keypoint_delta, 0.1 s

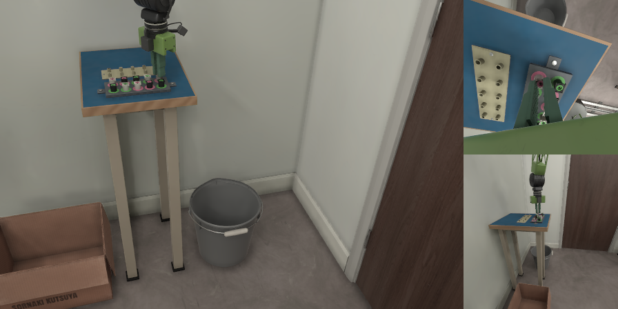R -194 576 1195, 0 100 0, 73 0 -69, 12. Camera 1401, 2 58 81, 100 -4 0

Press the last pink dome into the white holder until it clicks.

R498501503504500496497500502
